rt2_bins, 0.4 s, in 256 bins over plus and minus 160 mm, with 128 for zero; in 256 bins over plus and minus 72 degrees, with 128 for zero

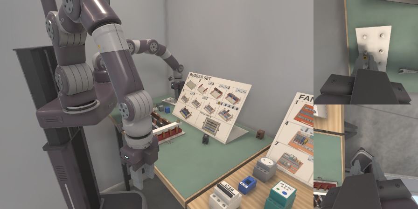R 294 -422 989, 0 0 -100, -64 -77 0, 36. L 519 444 906, 0 0 -100, -91 -42 0, 18. Base. Camera 341 -788 1361, 1 93 -38, 100 -3 -6

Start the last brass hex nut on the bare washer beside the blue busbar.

0 128 128 128 128 128 128 157 124 136 123 128 128 125 207 128 128 128
